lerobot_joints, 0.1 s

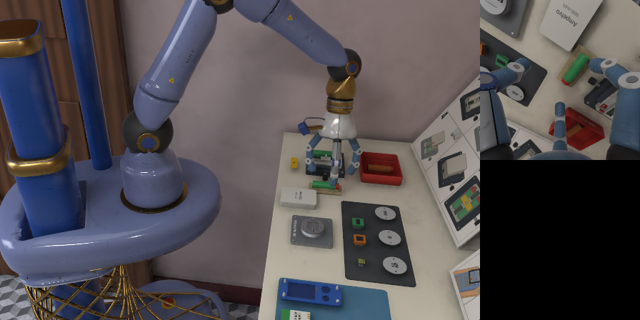R joints 3 21 -2 106 -13 56 -65, 476 -90 65, -7 -20 -98, 37 90 -21, 88, tips 0 -52 147, 45 26 147, -45 26 147. Torso joints 418. Base. Camera 30 -908 681, 22 81 -54, 97 -25 2
{"j1.pos": 3.3, "j2.pos": 21.5, "j3.pos": -2.2, "j4.pos": 106.0, "j5.pos": -13.5, "j6.pos": 56.3, "j7.pos": -65.1, "grip.pos": 62, "thumb_x.pos": 0.0, "thumb_y.pos": -52.0, "thumb_z.pos": 146.5, "index_x.pos": 44.7, "index_y.pos": 25.7, "index_z.pos": 146.9, "middle_x.pos": -45.2, "middle_y.pos": 26.2, "middle_z.pos": 146.9, "t1.pos": 417.8, "forward.pos": 0.0, "left.pos": 0.0, "turn_left.pos": 0.0}

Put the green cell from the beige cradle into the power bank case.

{"j1.pos": 2.7, "j2.pos": 20.5, "j3.pos": -2.8, "j4.pos": 108.6, "j5.pos": -15.1, "j6.pos": 55.5, "j7.pos": -63.9, "grip.pos": 62, "thumb_x.pos": 0.0, "thumb_y.pos": -51.6, "thumb_z.pos": 146.5, "index_x.pos": 44.6, "index_y.pos": 26.2, "index_z.pos": 146.9, "middle_x.pos": -45.5, "middle_y.pos": 26.3, "middle_z.pos": 147.0, "t1.pos": 417.8, "forward.pos": 0.2, "left.pos": 0.0, "turn_left.pos": 0.0}
